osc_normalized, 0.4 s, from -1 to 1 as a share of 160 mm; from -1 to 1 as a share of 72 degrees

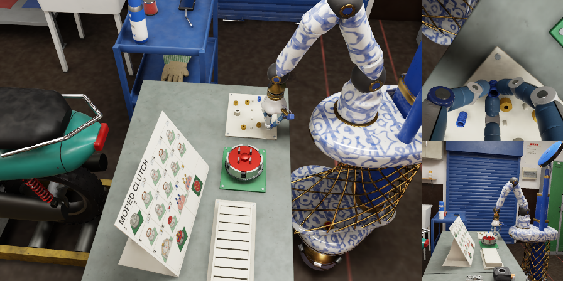R 359 -51 47, 0 0 -100, 100 -8 0, 10, tips 0 -12 146, 12 7 146, -11 6 146. Base. Camera 735 972 1212, -9 -64 -76, -99 15 -1

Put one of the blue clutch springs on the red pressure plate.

[0.366, 0.319, 0.233, 0.000, -0.001, 0.023, 1.00, 0.000, 0.016, -0.007, -0.028, -0.012, -0.013, 0.022, -0.006, -0.011, 0.000, 0.000, 0.000]
